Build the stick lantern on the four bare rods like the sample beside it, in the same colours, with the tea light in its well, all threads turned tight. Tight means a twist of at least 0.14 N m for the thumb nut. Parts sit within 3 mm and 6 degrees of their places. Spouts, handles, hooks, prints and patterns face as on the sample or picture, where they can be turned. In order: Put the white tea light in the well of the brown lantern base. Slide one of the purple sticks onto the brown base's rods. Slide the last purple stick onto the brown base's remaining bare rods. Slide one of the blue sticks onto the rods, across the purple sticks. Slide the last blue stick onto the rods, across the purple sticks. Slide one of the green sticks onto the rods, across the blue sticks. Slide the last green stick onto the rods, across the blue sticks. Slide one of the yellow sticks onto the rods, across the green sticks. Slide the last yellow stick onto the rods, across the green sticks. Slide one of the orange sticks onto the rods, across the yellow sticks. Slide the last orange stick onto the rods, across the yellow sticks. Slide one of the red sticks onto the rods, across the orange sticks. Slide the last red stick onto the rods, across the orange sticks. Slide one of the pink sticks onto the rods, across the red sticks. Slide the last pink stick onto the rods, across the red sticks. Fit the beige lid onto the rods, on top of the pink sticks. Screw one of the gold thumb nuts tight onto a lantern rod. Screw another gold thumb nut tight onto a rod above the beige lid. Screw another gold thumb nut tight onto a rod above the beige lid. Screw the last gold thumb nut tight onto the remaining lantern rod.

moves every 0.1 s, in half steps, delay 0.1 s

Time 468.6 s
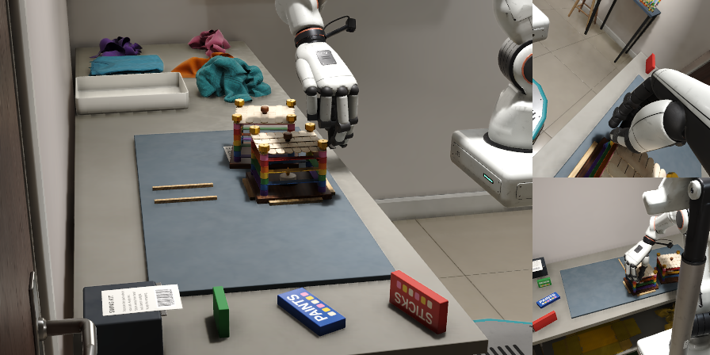C521 R536645683501600501530500404000t521559677i533576678m509578679r486557594l469556585e608530713

R502498504499608504500t501512496i499495498m499493497r500500496l501500496
R500498503499600504500t502517494i498492497m499489495
R498500503499592504500t501513496i499493498m499492498r500500496l501501496
R495500504502582504500t500504499i500497499m499497499r500500496l501501496
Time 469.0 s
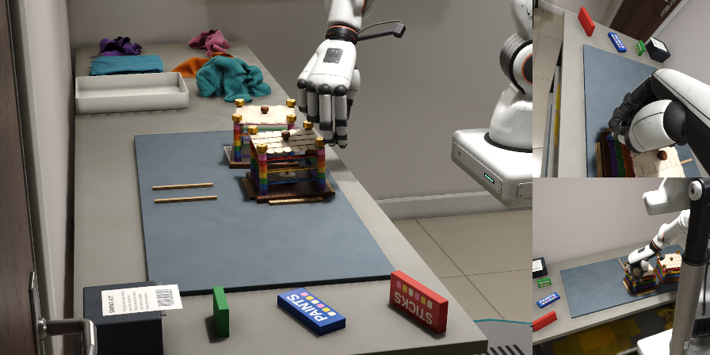C521 R537644682501600499456500410000t522563675i533575678m510575677r486557590l470556581e630524714

R491502509503572502500t500501500i500499500m499498500r500501496
R489506512503560502500t500501500r500501496l500501497
R491508513503550502500t500501499m499499500
R494506508503542500500r499502499
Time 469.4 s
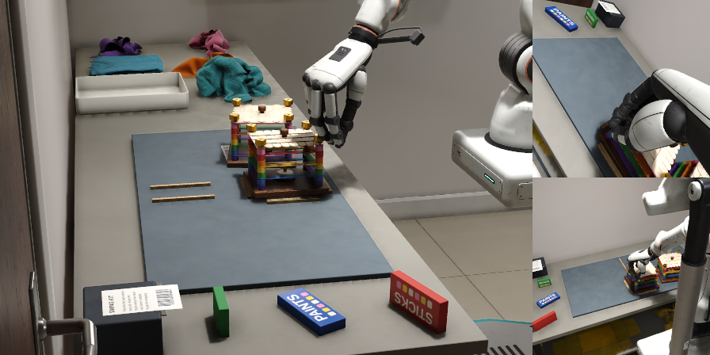C521 R537644682500600499419499442000t522561676i534576678m510576678r486557585l470557577e646524714

R497508508501536498500t500502499m499498499l500500501
R496508509501530498500m499497499r500501501
R497510510501528498500
R499512512501526498500
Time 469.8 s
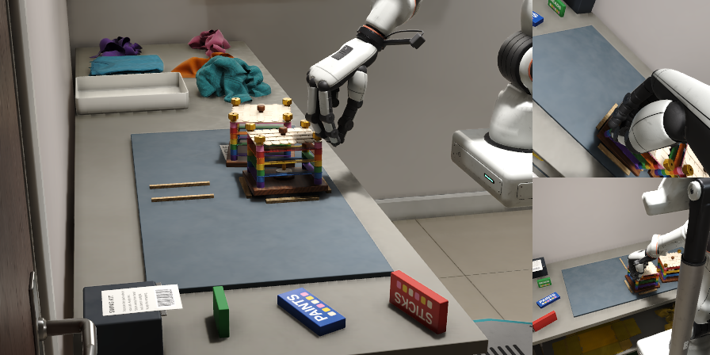C521 R536643681499600499407498463000t522561676i534575678m510576678r486559585l469558577e651524715

R502514511502522497500
R502516511501522496500
R500510507501522496500
R501508508501524496500
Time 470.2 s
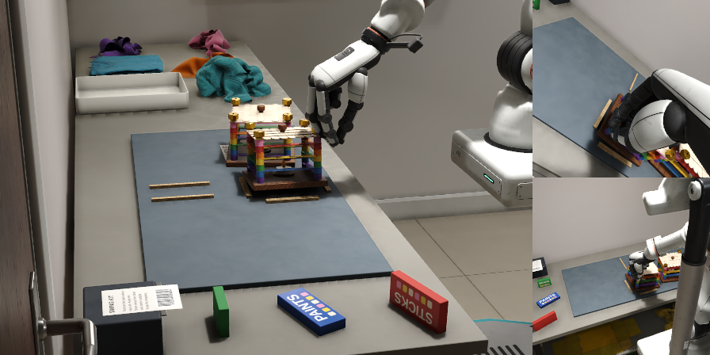C521 R536643681498600500403498478000t521561676i534575678m510575677r486559586l469557578e652524716

R501510508501526496500
R501510508501528496500
R500510507501532496500
R501510508500542497500
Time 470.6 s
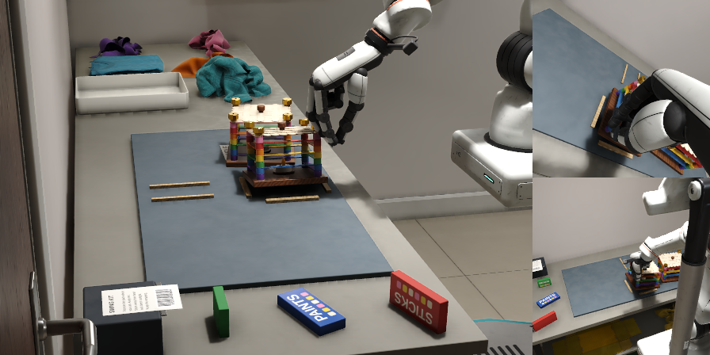C521 R536643681499600500400499495000t521561676i534575678m510575678r486559586l469557578e652524717

R501506506500550497500
R499504504501566498500
R496504505501584498500
R498504503501596498500
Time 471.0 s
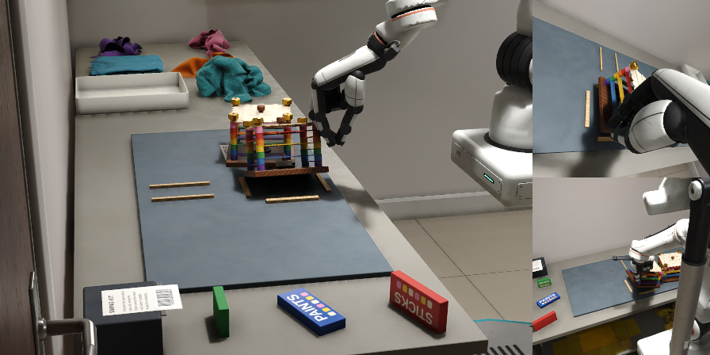C521 R536644682499600500407499537000t521561676i534575678m509575678r486559586l469557578e647524716

R498504503501602498500
R499504502500604497500
R499502502500610497500
R499502502501614496500
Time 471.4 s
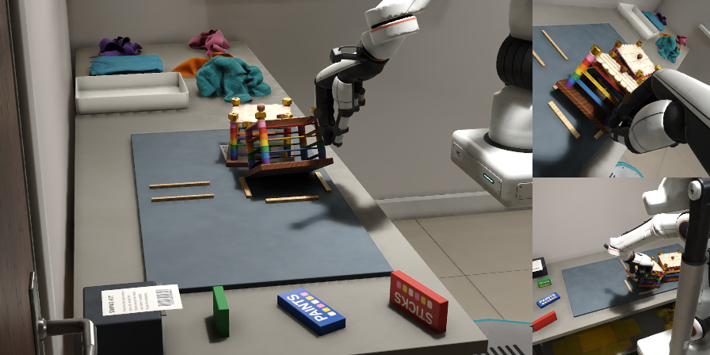C521 R535644682498600499458500591000t521561676i534575678m509575678r486559586l469557578e630525706

R498502503501614496500
R499504504501612496500
R501502506500612497500
R499502504500612497500
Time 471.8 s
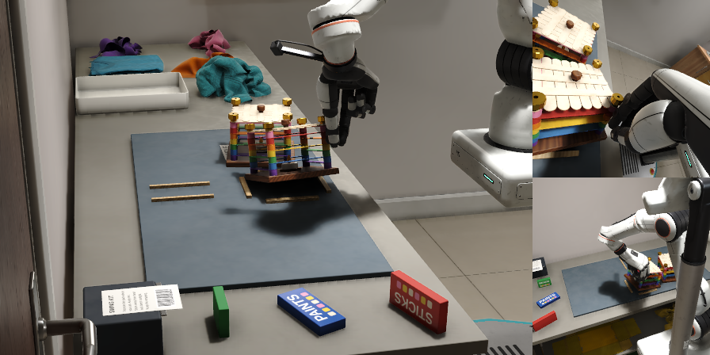C521 R535645682499600501540500592000t521561676i534574678m509575678r486559586l469557578e610531695

R499500504497612498500
R501500506497612498500
R501498506498614499500
R501498506498612499500t501504499i499498499
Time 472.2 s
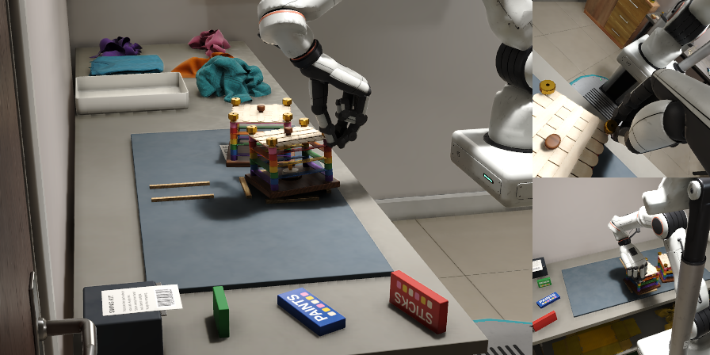C521 R535645682500600501595500531000t520561676i534575678m509574677r486559586l470557578e596538697

R504498505497606500500t503510497i499495498m499496498
R502498507497574500500t504516494i498493497m499493496r499501498l500500498
R501498506497530500500t503514495r499501496l500501497
Rl500501497
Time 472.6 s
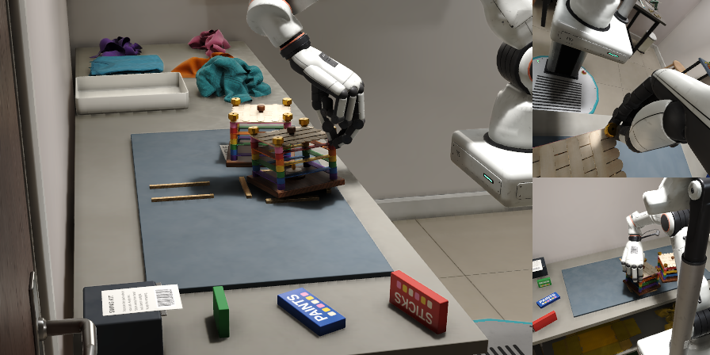C521 R535645683500600501595500468000t520564675i533574677m509574677r486559585l469558577e594537705

Rr500501496l500501497
Rl500501498
Rt503510496i499495498m499494497
R502500501t503499498i500502499m500502499r500499502l500499502
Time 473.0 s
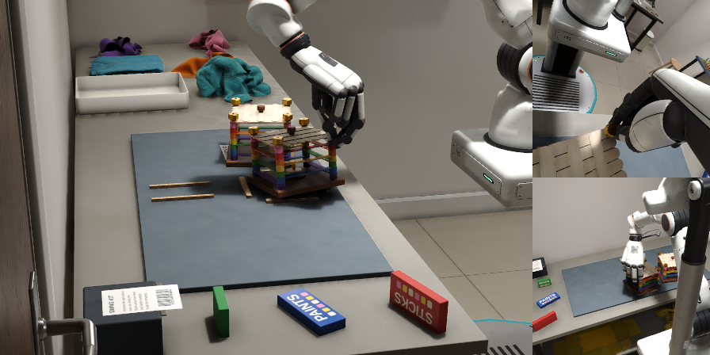C521 R535645683500600500595500468000t520564675i533574678m509575678r486560580l469559573e595537705

Rt502483501i502514502m500513501r500498510l500498505
R503500500t502474502i503520502m500517501r500498508l500498506
R501500498t501472503i501516501m500516502
R500500500t502474503m500508500r500500503l501500503
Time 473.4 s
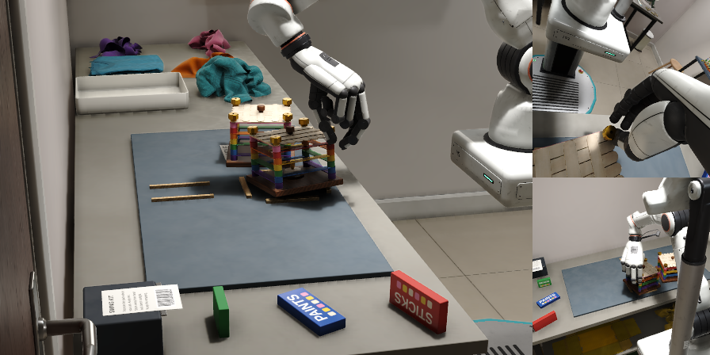C521 R536645682500600500595500468014t520554674i536590679m508589678r486558588l468557578e595537705

R499502502t503478503r500500503l501500502
R499504502t505481503i499500500r500500503l501500502
R499504502t506485503r500500503l501500502
R501502498r500499502l501499504
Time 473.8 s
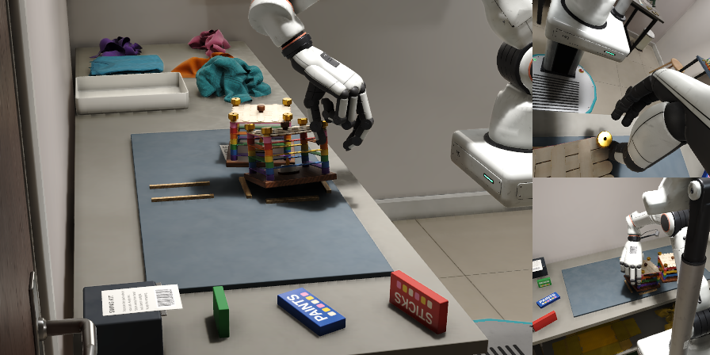C521 R536645681500600500595501468038t520535676i534594679m508594678r486557592l468557581e595537705

R501502498t504495502i499499500m501499500
R501500498t503498502l501499502
R501496496t503500501
R501490496t502501501
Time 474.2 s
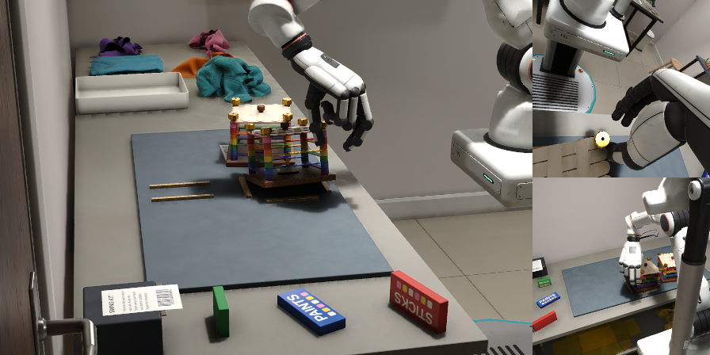C521 R536645680500600500595501468040t522532678i533593679m509593678r486557594l470556585e595537704

R502482497t502503500
R503468500t501504500
R502456501t501504499
R500450503t500503499
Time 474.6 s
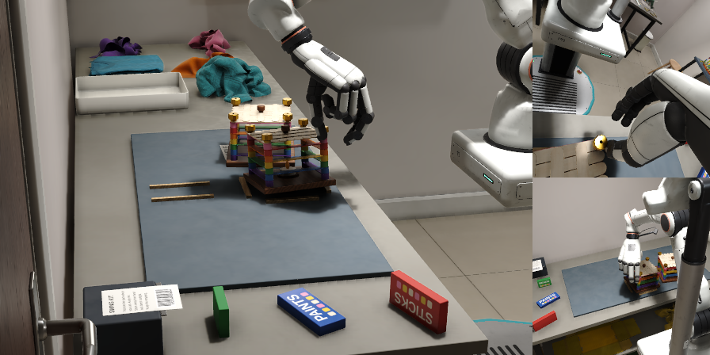C521 R536640679500600500595500468036t523536678i533593679m509593678r486557594l470556585e596536704

R502458504t500503499
R502478504t499502499
hold
Rt499501500
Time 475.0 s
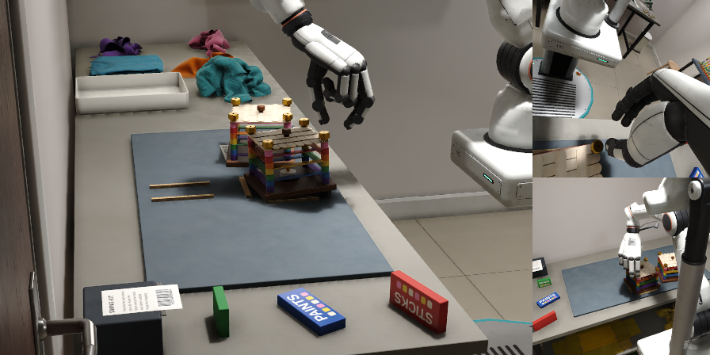C521 R536633679500600500595500468033t523539677i533593679m509593678r486557594l470556585e599535705

Rt499500500
R502498501500496500500
R499498504500486500500
R495498506498470499500
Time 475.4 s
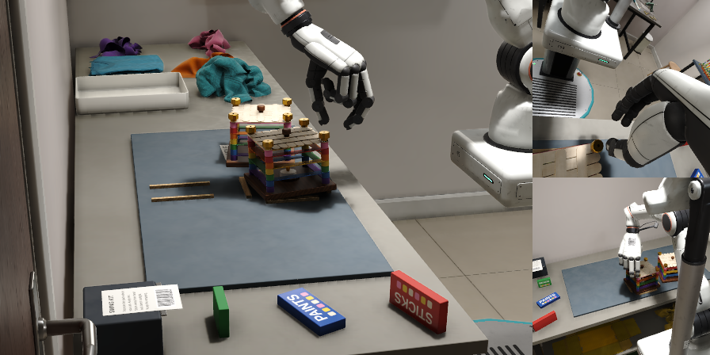C521 R536633679500600500596500471032t522540677i533593679m509593678r486557594l470556585e598535705

R490500507498452499500
R486502509500438500500
R486500509501432498500
R486500509501430498500
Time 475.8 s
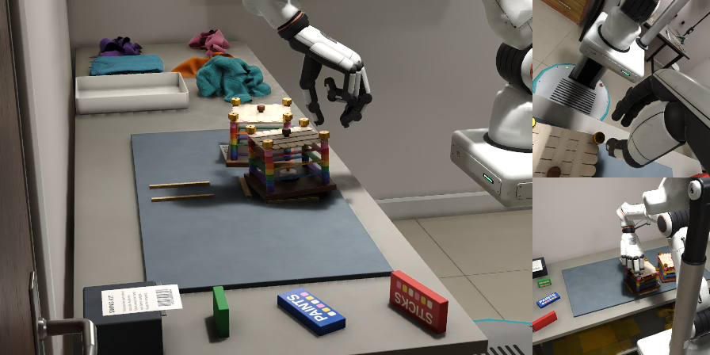C521 R533633681500600499600500508032t522540677i533593679m509593678r486557594l470556585e595537701

R485500511501430498500
R485500511502430501500
R486500509500430500500
R486500509500430500500
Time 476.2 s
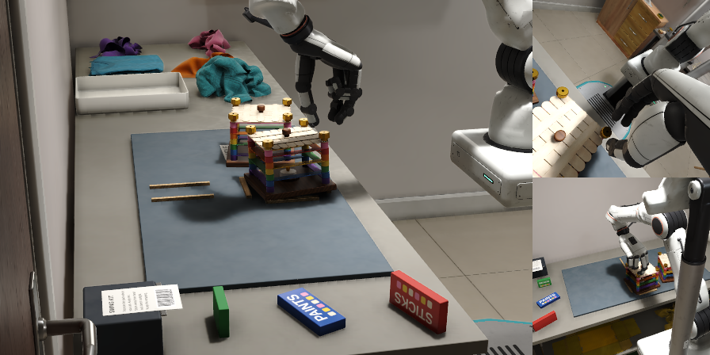C521 R529633683502600499582499557032t522540677i533593679m509593678r486557594l470556585e596538697

R486498512500430500500
R486498512499430502500
R485498511499430502500
R485500511499430502500
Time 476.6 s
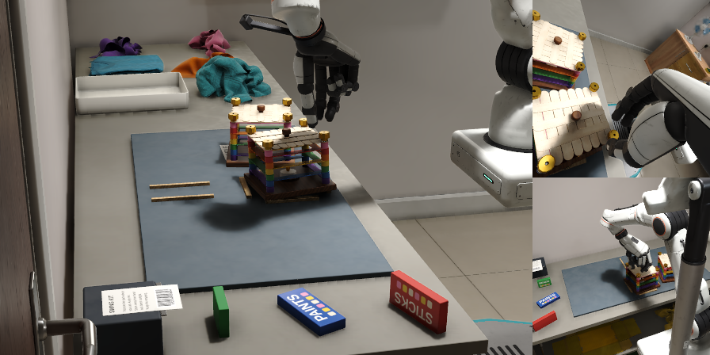C521 R526633685503600498542500591032t522540677i533593679m509593678r486557594l470556585e602535696

R485500511499430502500
R486498512499430502500
R487498511499432502500
R487498511498430503500
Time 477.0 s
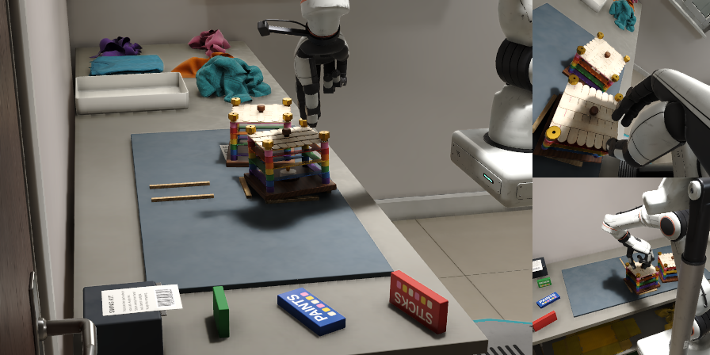C521 R522634687504600499491501600032t522540677i533593679m509593678r486557594l470556585e612530698

R486498512496430502500
R486498512496430502500
R485498511496432502500
R487498511496432502500
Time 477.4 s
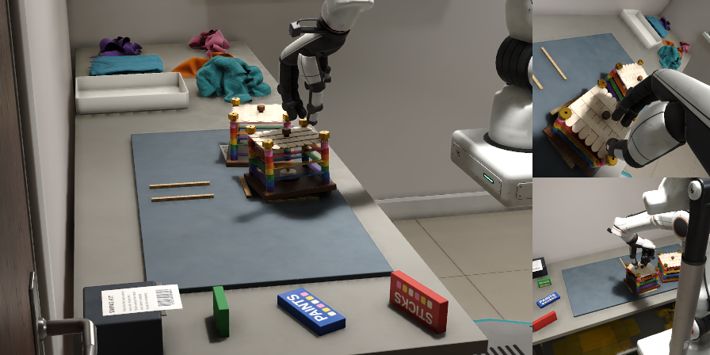C521 R519634689505600499442504582032t522540677i533593679m509593678r486557593l470556585e623526705

R486498512495430504500
R486498512495434504500
R487498511495438504500
R489498509493444502500
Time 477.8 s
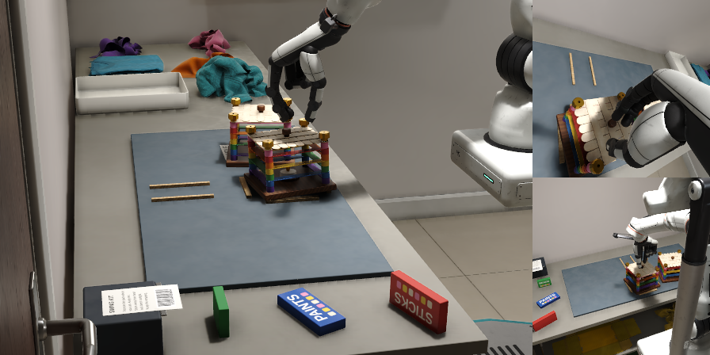C521 R516634691506600499410505543032t522540677i533593679m509593678r486557593l470556585e633524711

R489498509494452501500
R491498509496460502500
R492500507495466504500
R492500507496470502500
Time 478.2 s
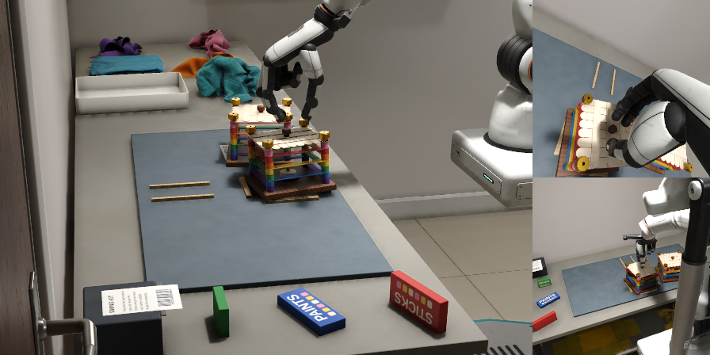C521 R513634692506600499401506509032t522540677i533593679m509593678r486557593l470556585e635524712

R492500507496474502500
R495500506496476502500
R496500505497476500500
R495502504497476500500
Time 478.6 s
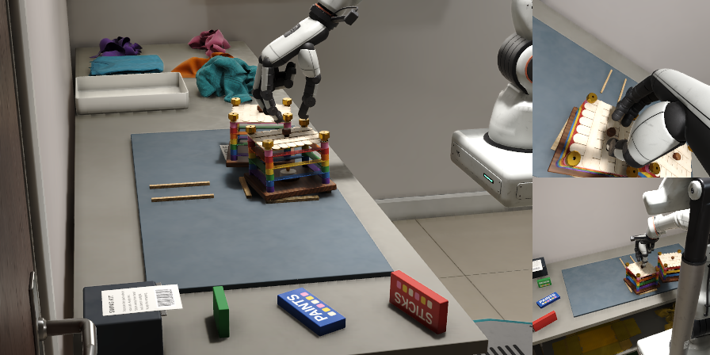C521 R512634694506600498401505489032t522540677i533593679m509593678r486557593l470556585e634524713

R494504505497476500500
R495506506497476500500
R496510505499482502500
R499512502499490502500
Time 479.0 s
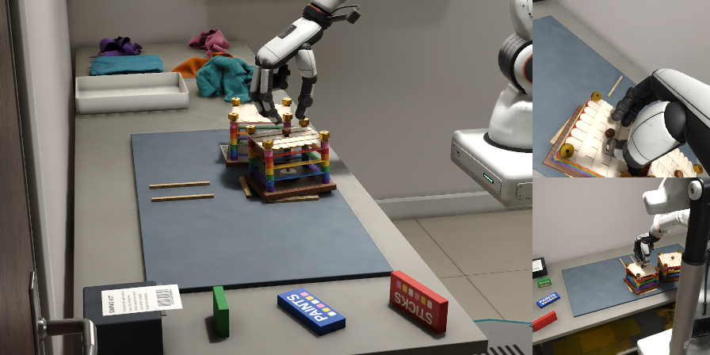C521 R511635694506600498404505471032t522540677i533593679m509593678r486557593l470556585e631524713

hold
R502500501
hold
hold
R502510501498500503500
